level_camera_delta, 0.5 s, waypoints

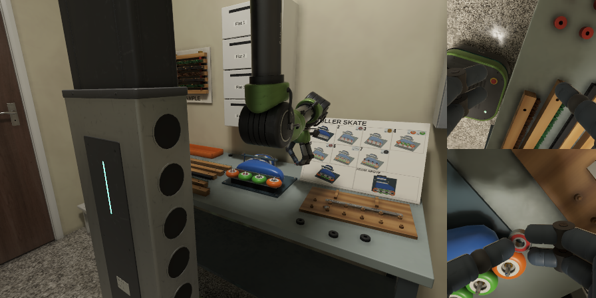R 278 304 880, 1 100 -1, 38 -1 -92, 9, tips 0 -14 128, 12 11 130, -12 12 130. L -423 261 1060, 0 100 0, 36 0 93, 65, tips 0 42 146, 12 -40 147, -12 -41 146. Base. Camera 426, -1 26 97, 100 3 0

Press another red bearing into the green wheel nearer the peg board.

R361514532500473501491t500505497i500497499m500496498 L500500500500500500501t500500499i500500500m500500500 B500500500
